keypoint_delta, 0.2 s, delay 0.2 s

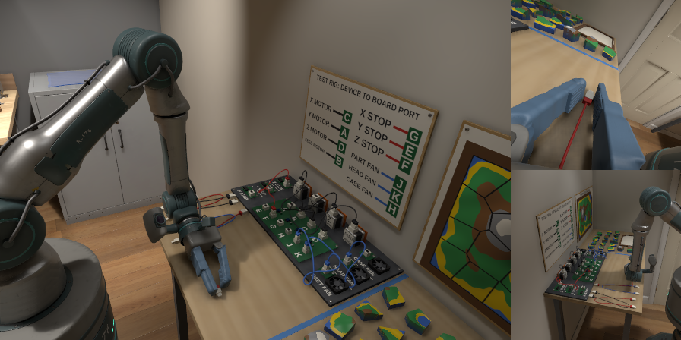R -64 607 535, 46 35 -82, -84 -12 -52, 18. Base. Camera 628, 2 49 87, 100 -5 0

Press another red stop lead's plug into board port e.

R499481500499508502498513503 B500500500
